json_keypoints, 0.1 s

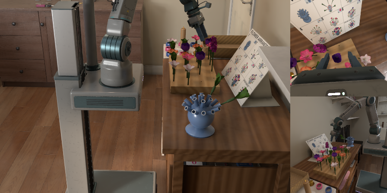R 478 338 262, 42 -18 -89, -32 -95 4, 60. Base. Camera 259 -1597 889, -4 89 -45, 100 4 0
{"arm": {"points": [427.9, 360.0, 368.7, 490.7, 376.3, 260.1, 465.0, 300.1, 263.5]}, "base": [0.0, 0.0, 0.000]}

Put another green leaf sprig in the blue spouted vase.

{"arm": {"points": [404.1, 409.3, 348.4, 476.6, 427.0, 246.2, 452.0, 350.4, 247.2]}, "base": [-0.1, 0.0, 0.000]}
